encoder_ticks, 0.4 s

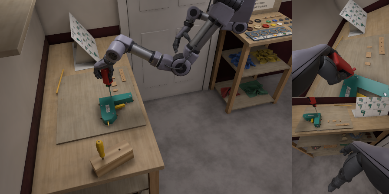R joints -29 1 136 -157 91 -165, 222 -64 1049, -37 44 -82, 92 6 -39, 96, tips 15 -12 123, 26 105 124, 5 106 125, -16 106 122, -40 102 103. L joints 25 16 89 29 -79 -17, 601 337 1078, 0 -3 -100, -95 32 -1, 35, tips 14 -23 124, 23 -72 125, 5 -73 125, -12 -66 122, -32 -66 109. Torso joints 731. Base. Camera 133 1263 1846, 19 -71 -68, -97 -23 -4
1720,2063,3599,266,3081,169,96,15,-12,123,26,105,124,5,106,125,-16,106,122,-40,102,103,2333,2231,3058,2374,1153,1858,35,14,-23,124,23,-72,125,5,-73,125,-12,-66,122,-32,-66,109,731,0,0,2048

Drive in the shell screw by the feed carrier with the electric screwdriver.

1720,2063,3599,266,3081,169,96,15,-12,123,26,105,124,5,106,125,-16,106,122,-40,102,103,2324,2228,3070,2360,1160,1883,20,24,-79,92,20,-36,109,5,-52,116,-13,-66,122,-32,-66,109,730,0,0,2048
